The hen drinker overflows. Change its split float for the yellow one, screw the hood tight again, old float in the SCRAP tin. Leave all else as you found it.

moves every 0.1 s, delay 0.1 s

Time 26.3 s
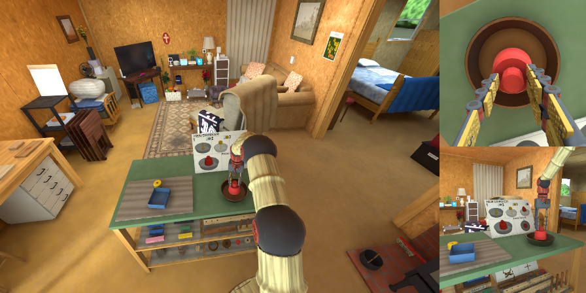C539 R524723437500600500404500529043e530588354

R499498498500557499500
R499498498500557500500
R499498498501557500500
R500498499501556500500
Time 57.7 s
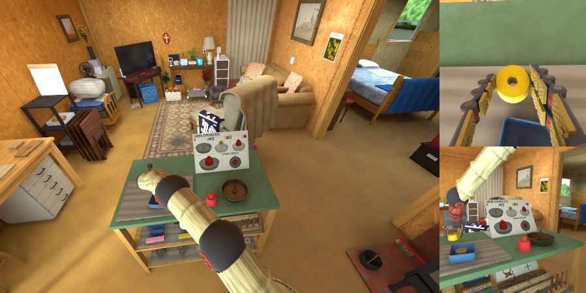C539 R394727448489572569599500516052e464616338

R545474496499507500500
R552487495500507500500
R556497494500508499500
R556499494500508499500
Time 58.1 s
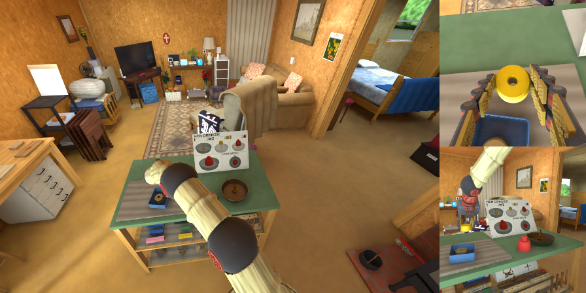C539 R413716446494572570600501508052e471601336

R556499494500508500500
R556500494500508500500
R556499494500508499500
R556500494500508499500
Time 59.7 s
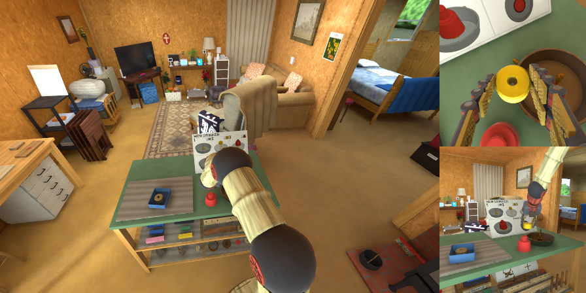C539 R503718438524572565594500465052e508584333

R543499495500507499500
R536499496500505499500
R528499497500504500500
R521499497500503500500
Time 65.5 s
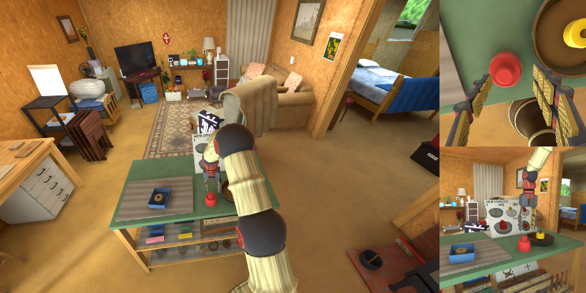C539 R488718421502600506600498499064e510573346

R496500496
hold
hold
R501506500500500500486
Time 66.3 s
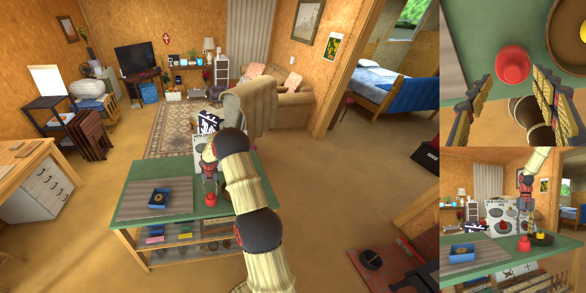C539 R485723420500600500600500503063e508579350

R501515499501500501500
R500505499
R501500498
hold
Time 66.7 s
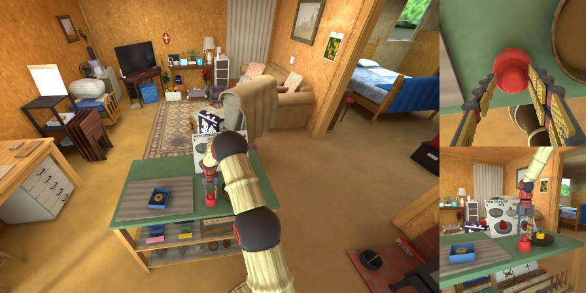C539 R485731420500600500600500503050e508583352

hold
hold
hold
R501499500
hold
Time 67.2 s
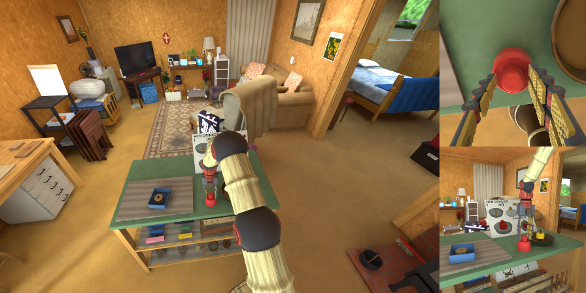C539 R485731420500600500600500503050e508583352

hold
R500498499
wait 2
R501498499500500500460
R501498499500500500460
R501498499500500500460
hold
R500499499500500500460
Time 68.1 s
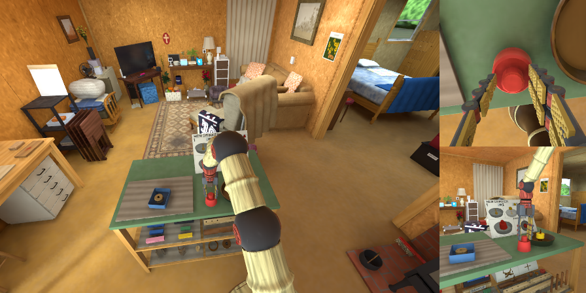C539 R485731420500600500600500503048e508583352

R500499499500500500460
R500499499500500500465
hold
hold
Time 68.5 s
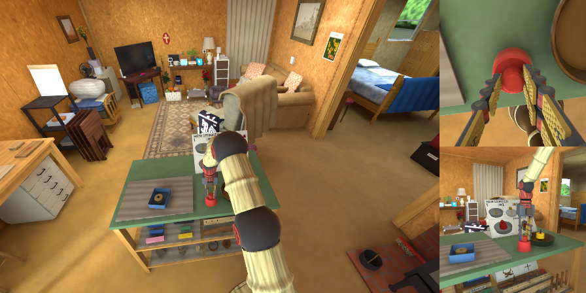C539 R485731420500600500600500503032e507583352

hold
R501492499
R501482499
R501467500
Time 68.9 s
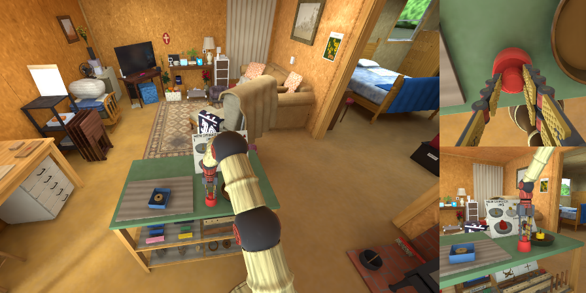C539 R485731420500600500600500503032e508583352

R502454500
R508449502500501500500
R519451507500502500500
R533464514499504500500
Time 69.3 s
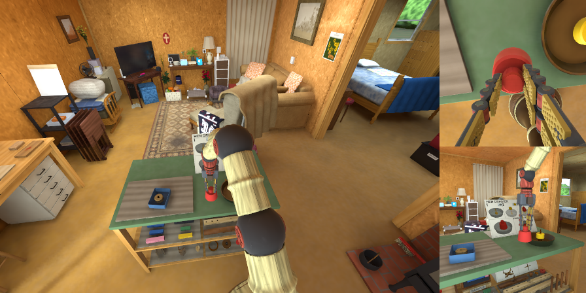C539 R487714421500600501600500502032e510573345

R545480520499506500500
R551494522499507500500
R552500522500507500500
R547501519501506499500
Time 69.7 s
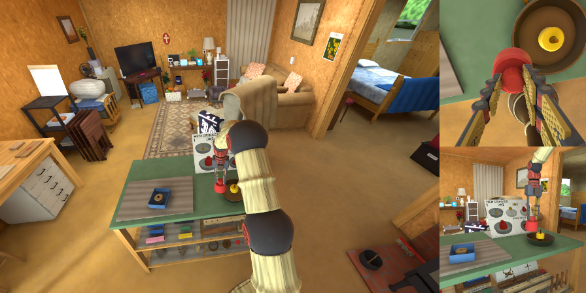C539 R503705428499600500600501495032e520570346

R540500515501505499500
R531499511501504499500
R523499509500503499500
R514499505500502499500
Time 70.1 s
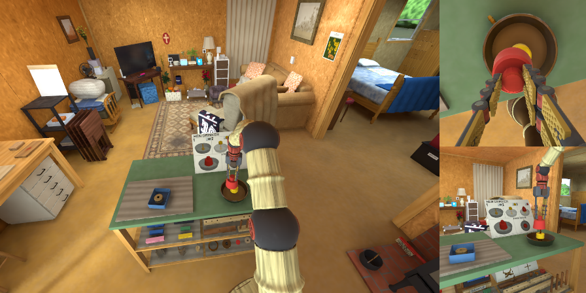C539 R519706435499600500599501487032e528574350

hold
hold
R499498498
hold
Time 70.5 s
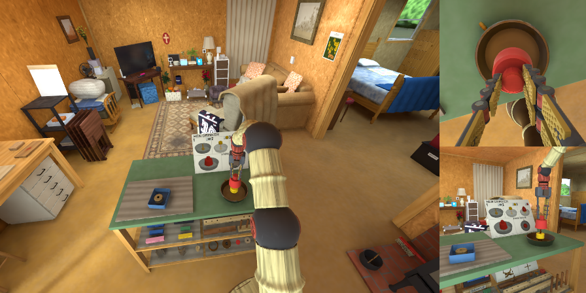C539 R524706437500600500599500485032e530575350

hold
hold
R499498498
hold
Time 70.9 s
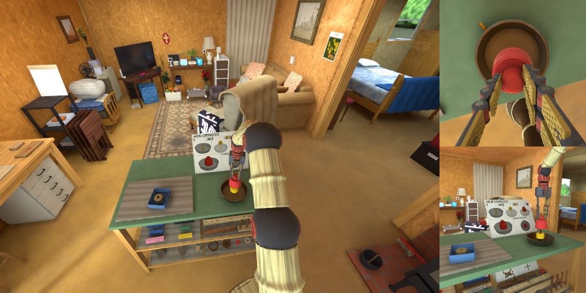C539 R524706437500600500599500485032e530575351

hold
R499498498
hold
R499499498
R500507498
R500516498
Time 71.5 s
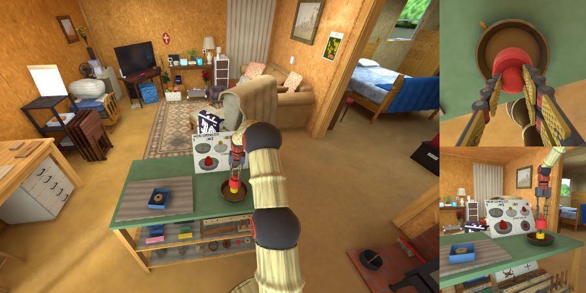C539 R524706437500600500599500485032e530575351

R500525498
R499528499
R499526498
R499520498
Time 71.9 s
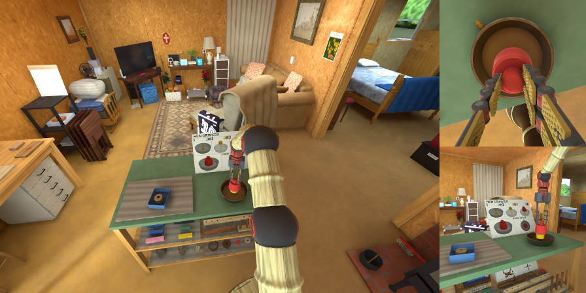C539 R524716437500600499599500485032e530580354

R500513499
R500510498501504500500
R500505498501523500500
R500502498500544499500
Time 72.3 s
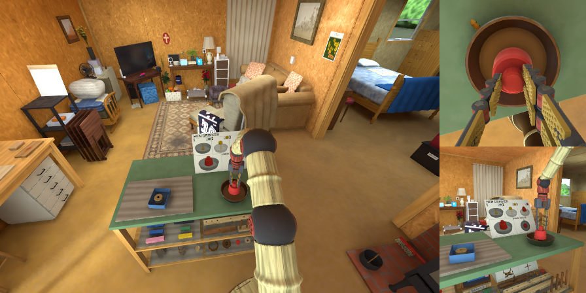C539 R524724437500600500599500483032e530585357

R500502498500555500500
R500502498500558500500
R500502498500558499500
R500502498500558500500
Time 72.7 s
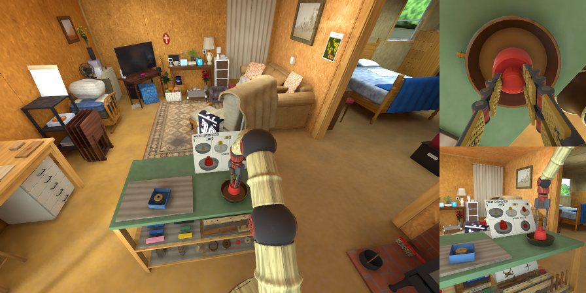C539 R524724437500600501571501429032e530585357

R500502498499558500500
R500502498499558500500
R499502498499557500500
R499502498499557500500
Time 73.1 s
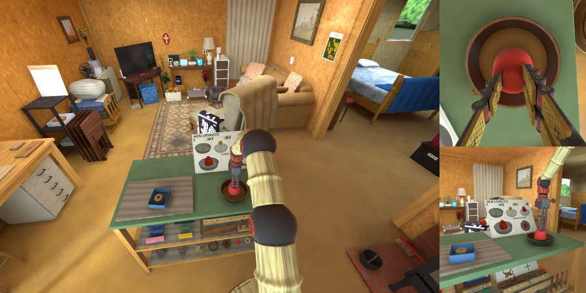C539 R524724437500600501484501401032e530585358

R499502498499558500500
R499502498499558500500
R499502499500558500500
R499502499500558500500
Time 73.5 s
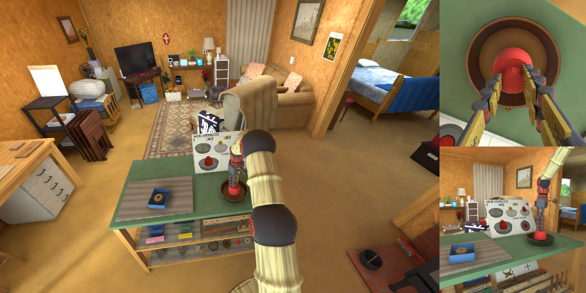C539 R524724437500600500416500445032e529585358

R499502499500558500500
R499502499500557500500
R499502499500557500500
R500502499500558500500
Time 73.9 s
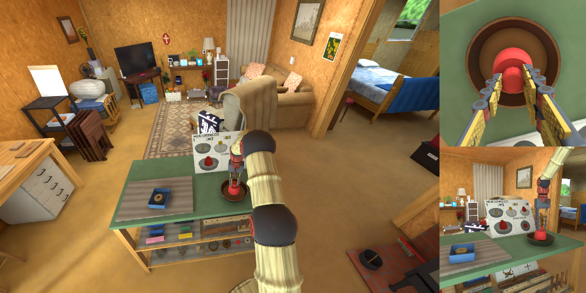C539 R524724438500600500403500525032e529586358

R500502499500558500500
R500502499500558500500
R500502499500558499500
R500502499500558499500
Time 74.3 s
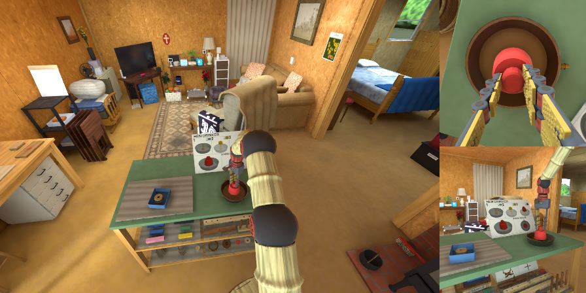C539 R524724437500600500454500589031e530586358

R500502499500557500500
R500502499500557500500
R500501499500558500500
R500501499500558500500
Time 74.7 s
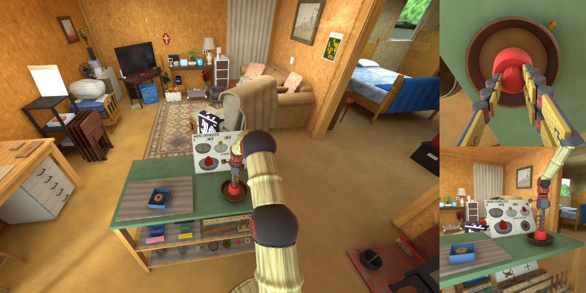C539 R524724437500600500525500597032e530586358

R500500499500558499500
R500500499500554499500
R500499499500534500500
R500499498500513500500
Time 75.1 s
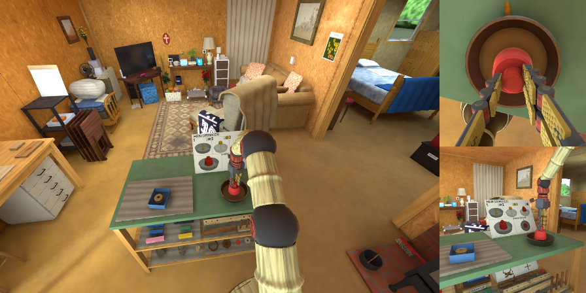C539 R524724437500600500592500538032e530586357

hold
hold
R500499498500500500511
hold
hold
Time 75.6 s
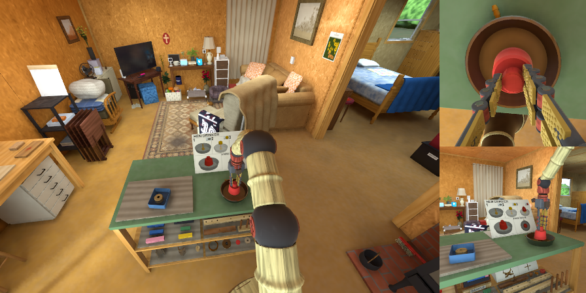C539 R524724437500600500596500528032e530585357

hold
hold
hold
R499498499500497500500
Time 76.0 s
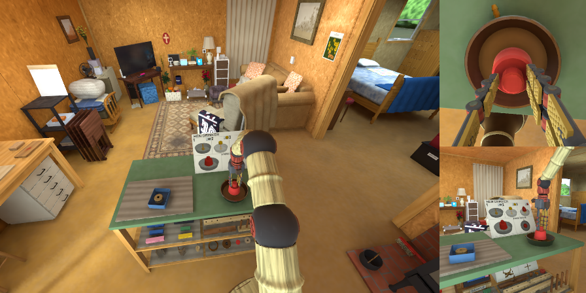C539 R524724437500600500596500528043e530586356

R499498499500477500500
R500498499500456500500
R500498498500445500500
R500498498501443500500
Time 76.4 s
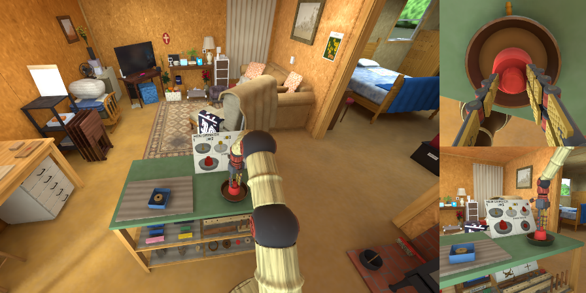C539 R524724437500600500582500557043e530586356

R499498498501443500500
R499498499500443500500
R500498499500443500500
R500498499500443500500
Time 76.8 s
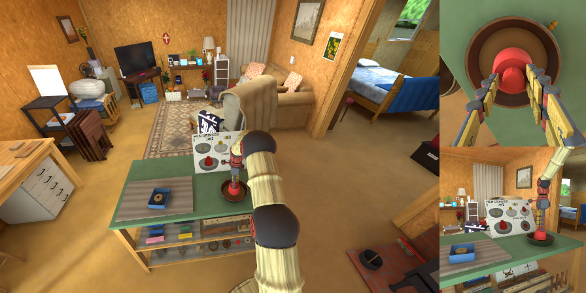C539 R524724437500600500513500599043e529586356

R500497498500443501500
R499497498500443500500
R500498498500443500500
R500498499500443500500
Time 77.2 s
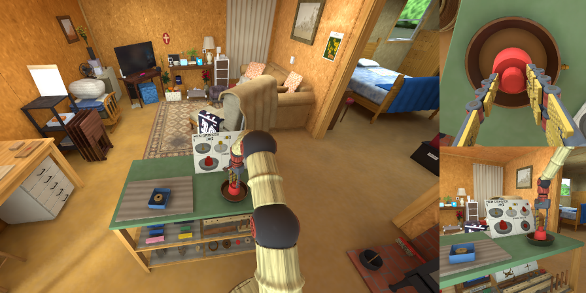C539 R524724437500600500435500576043e530586356

R500498499500443500500
R500498499500443500500
R499498499500443500500
R499498499500443500500
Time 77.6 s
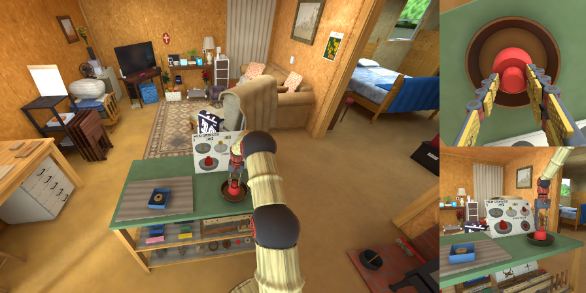C539 R524724437500600500400500503043e530586356

R499498498500443500500
R500498498500443500500
R500498498500443500500
R500498499500444500500
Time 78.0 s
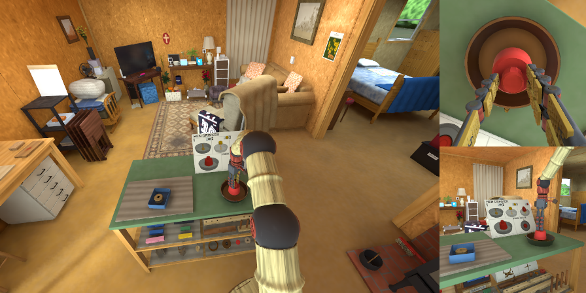C539 R524724437500600500431500428043e529586356

R499498499500444501500
R499498498500443501500
R500498498500443500500
R500498499501447500500
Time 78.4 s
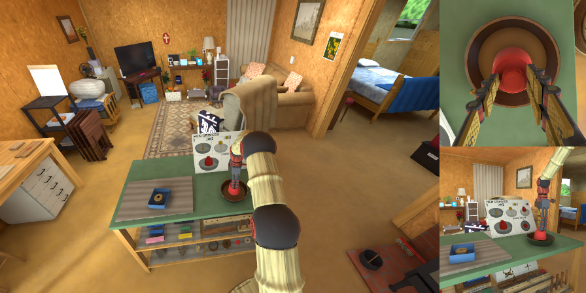C539 R524724437500600500507500400043e530586356

R499498499501466500500
R500498498500487500500
hold
hold
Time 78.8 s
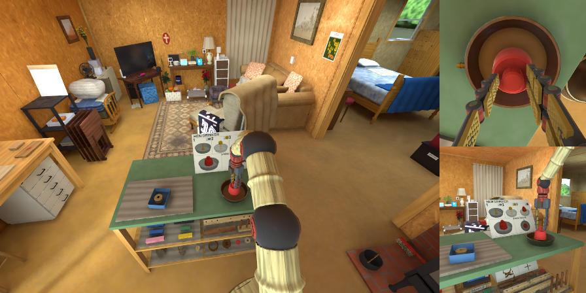C539 R524724437500600500555500417043e529586356

R499498499500500500460
R499498499500500500460
R499498499501500500460
hold
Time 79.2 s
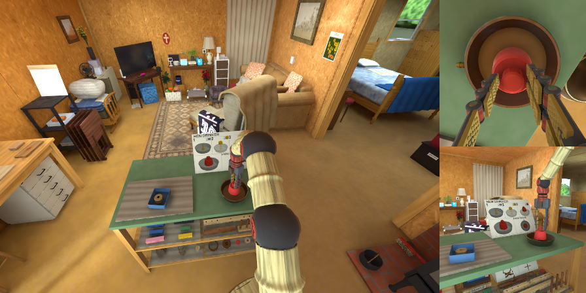C539 R524724437500600500555500417041e529586356

R500498498500500500462
hold
hold
hold
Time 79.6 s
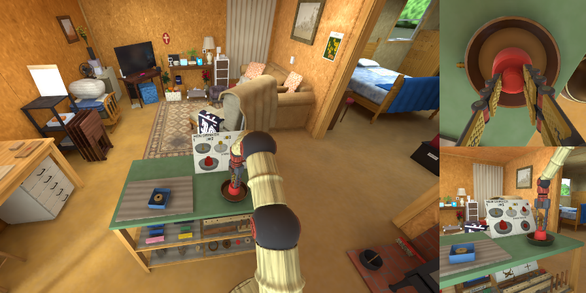C539 R524724437500600500555500417032e530586356

hold
hold
R500498499500504500500
R500498499500524500500
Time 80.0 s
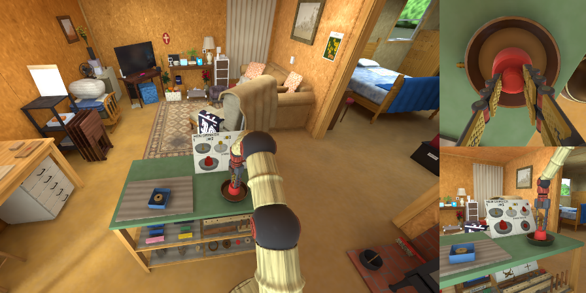C539 R524724437500600500555500416032e530586356

R500498499500545500500
R500498499500555500500
R499498499500556500500
R499498499500557499500
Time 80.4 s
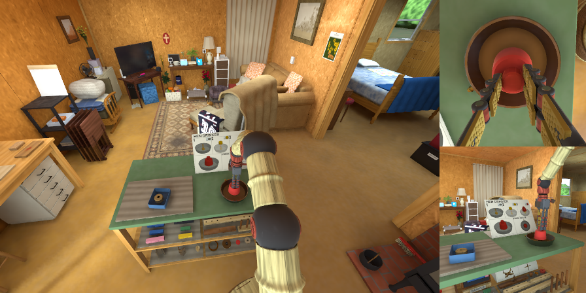C539 R524724437500600500494500400032e530586356

R499498499500557499500
R500498499500557500500
R500498499500557500500
R500498499500557500500
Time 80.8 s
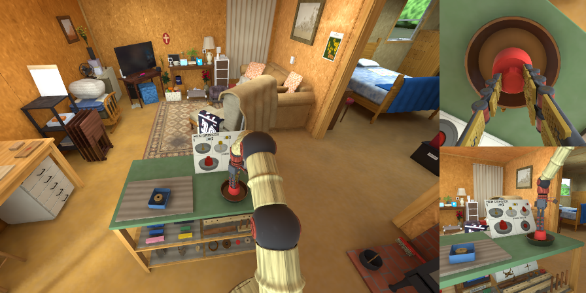C539 R524724437500600500422500437032e530586356

R500498499500557500500
R500498499500557499500
R500498499500557499500
R500498499500557499500
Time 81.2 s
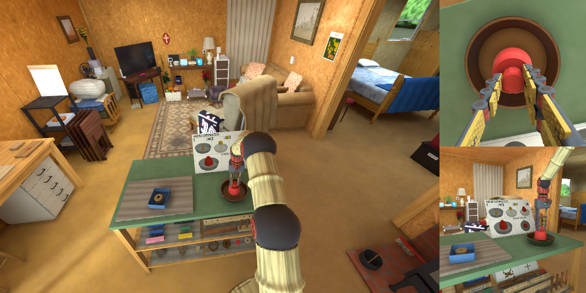C539 R524724437500600500401500516032e530587356

R500498499500557499500
R500498499500557499500
R500498499500557499500
R500498499499557499500
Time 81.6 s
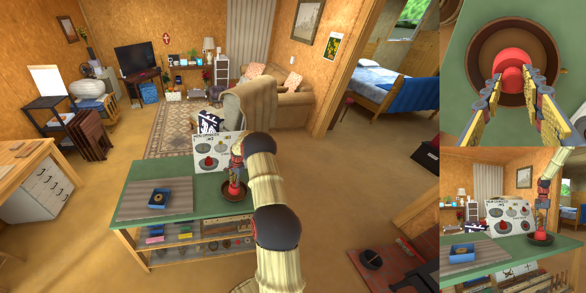C539 R524724437499600500437499578032e530586356

R500498499499557499500
R500498499499557499500
R500498499499557499500
R500498499499557500500
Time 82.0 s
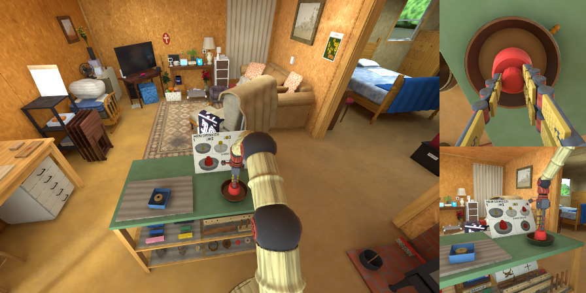C539 R524724437500600501526499597032e530586356

R500498499499557500500
R500498499499557500500
R500498499499553500500
R500498499500534500500
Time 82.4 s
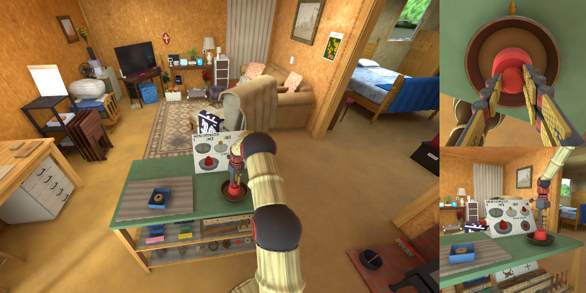C539 R524724437500600500589500546032e530587356

hold
hold
hold
R500497498500500500511
hold
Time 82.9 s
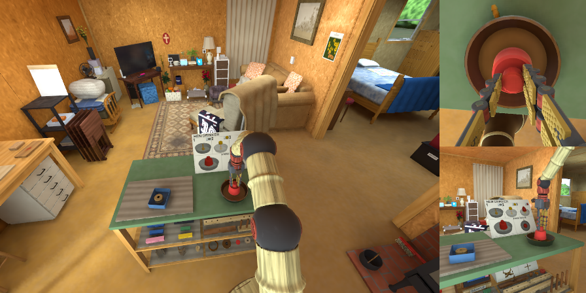C539 R524724437500600500596500527032e530587355

hold
hold
hold
hold
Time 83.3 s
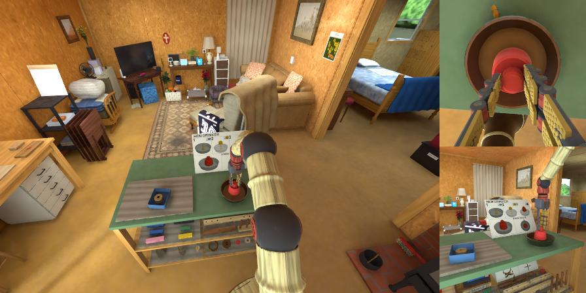C539 R524724437500600500596500527038e530586355

R499499499
hold
R499499499500487500500
R500498498500465500500
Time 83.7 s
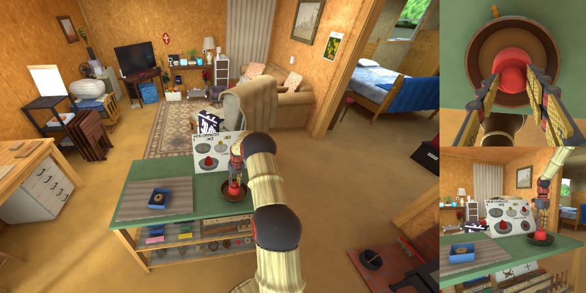C539 R524724437500600500596500529043e530587355

R500498498500449501500
R500498498500444501500
R499498498500443500500
R499498499500443500500
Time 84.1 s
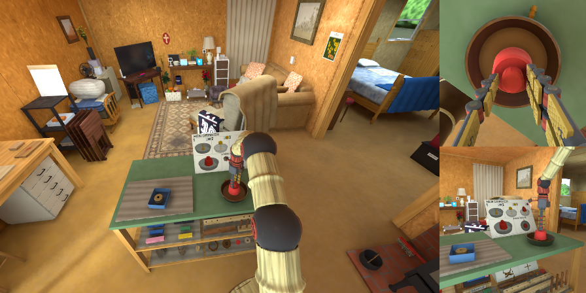C539 R524724437500600500552500585043e530587355

R499498499500443500500
R500498499500443500500
R500498498500443500500
R500498498500443501500
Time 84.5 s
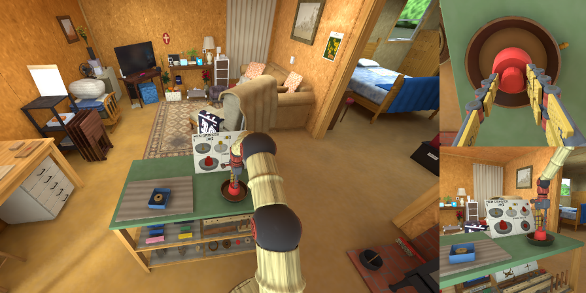C539 R524724437500600500472500596043e530587355

R500498498500443501500
R500498499500443500500
R500498499500443500500
R499498498500443500500
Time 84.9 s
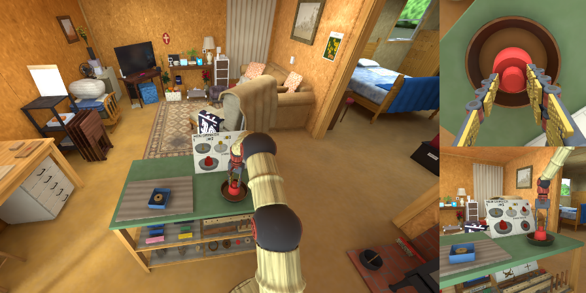C539 R524724437500600500410500543043e530587355

R499498498500443500500
R499498498500443500500
R500498499500443501500
R500498499500443501500
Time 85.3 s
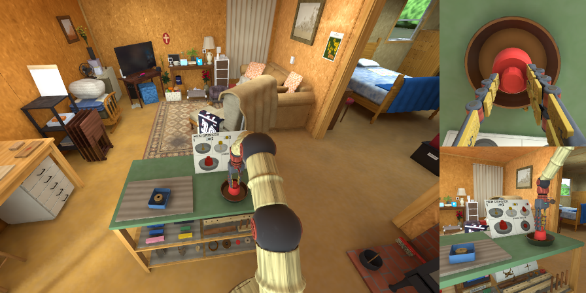C539 R524724437500600500404500472043e529587355

R500498499500443500500
R499498498501443500500
R499498498501444500500
R500498498500444500500
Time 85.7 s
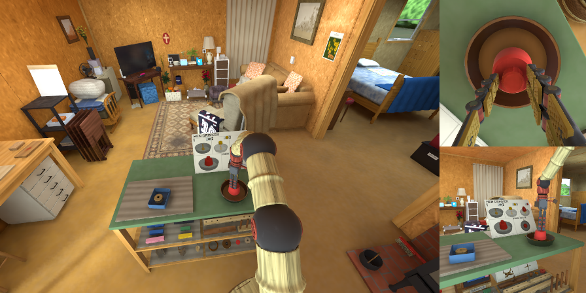C539 R524724437500600500457500410043e529587355

R500498499500443500500
R500498499500443500500
R500498499500455500500
R499498499500477500500
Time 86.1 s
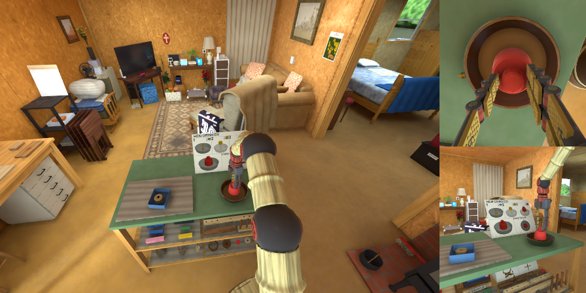C539 R524724437501600500545500411043e529587355

hold
hold
hold
R500497498500501500460
R500497498500500500460
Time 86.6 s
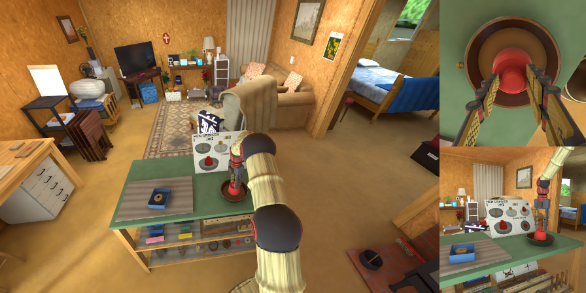C539 R524724437501600500555500417043e529587355

R500498499501500500460
hold
hold
R499498498500500500460
